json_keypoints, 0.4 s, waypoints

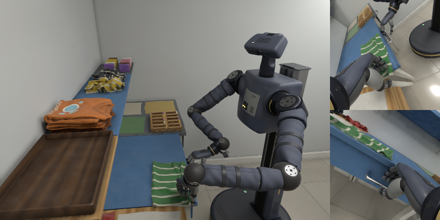R 426 11 734, 45 11 -89, 89 -13 43, 24, tips 15 27 124, 21 67 125, 4 65 125, -13 68 122, -28 70 109. L 544 303 842, 2 7 -100, 11 99 7, 40, tips 15 -19 124, 21 -74 125, 4 -74 126, -12 -75 122, -28 -77 109. Base. Camera 795 971 1556, -20 -89 -41, -97 23 -2
{"right": {"points": [372.6, -2.2, 840.7, 406.3, 14.3, 724.6, 445.7, 8.7, 743.6], "thumb": [15.4, 27.0, 124.1], "index": [21.1, 67.3, 125.4], "middle": [3.9, 64.8, 124.7], "ring": [-12.6, 67.8, 122.0], "little": [-27.9, 69.7, 109.4]}, "left": {"points": [541.8, 294.7, 962.1, 547.0, 332.4, 844.5, 540.4, 273.1, 840.4], "thumb": [14.8, -19.3, 124.2], "index": [20.7, -74.0, 125.5], "middle": [3.9, -74.2, 125.6], "ring": [-12.4, -75.0, 121.6], "little": [-27.5, -76.8, 109.3]}, "base": [0.0, 0.0, 0.000]}

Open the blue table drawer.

{"right": {"points": [379.6, -2.0, 836.1, 411.0, 14.4, 719.2, 452.4, 8.6, 738.6], "thumb": [15.5, 26.7, 124.2], "index": [21.1, 67.6, 125.4], "middle": [3.9, 68.9, 125.6], "ring": [-12.6, 68.3, 122.0], "little": [-27.9, 70.1, 109.4]}, "left": {"points": [543.2, 294.6, 961.6, 548.1, 332.3, 843.9, 541.5, 273.0, 839.8], "thumb": [14.9, -19.0, 124.2], "index": [20.9, -74.0, 125.5], "middle": [4.0, -74.2, 125.5], "ring": [-12.4, -74.5, 121.7], "little": [-27.7, -77.1, 109.3]}, "base": [-0.1, 0.0, 0.000]}
